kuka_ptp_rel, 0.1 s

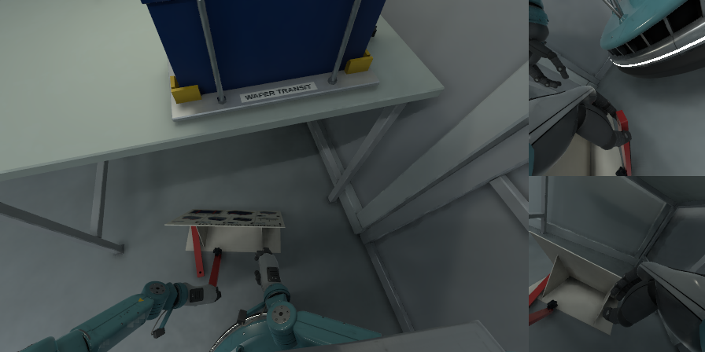R joints 16 9 -65 75 116 52 -60, 368 -2 300, 21 27 -94, 96 -23 15, 26, tips 16 26 124, 21 67 125, 4 67 125. L joints 32 24 -65 46 -58 26 41, 317 168 185, 11 -3 -99, 3 100 -3, 13, tips 17 -27 125, 17 -64 125, 7 -45 62. Torso joints 24. Base. Head -8 62. Camera 281 -9 1046, 47 -6 -88, -14 -99 0

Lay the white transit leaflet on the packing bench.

R: GRIP(26.3)
L: PTP_REL {A1 0.36, A2 0.96, A3 -0.50, A4 1.89, A5 -0.42, A6 -0.86, A7 1.04}
L: GRIP(0.0)
